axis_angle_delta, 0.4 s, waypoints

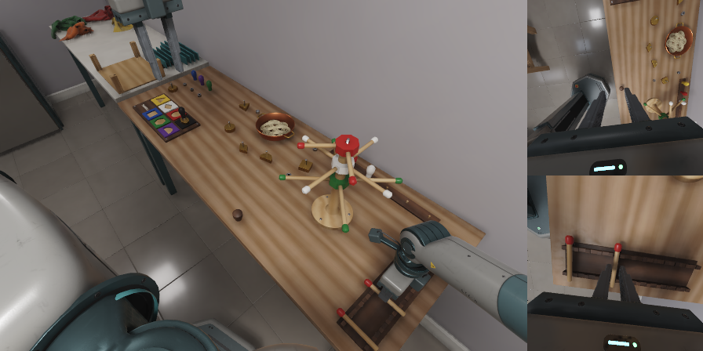R 483 -428 56, 0 0 -100, 95 -31 0, 19. L 521 210 498, 0 0 -100, 95 -31 0, 44. Base. Camera 113 -325 803, 56 39 -74, 52 -85 -5

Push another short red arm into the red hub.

right position: 0.0 0.0 -3.0; rotation: 0.25 -0.65 -0.71 0.6
left position: 0.0 0.0 0.0; rotation: -1.00 -0.02 0.00 0.1
base: 0.0 0.0 0.0
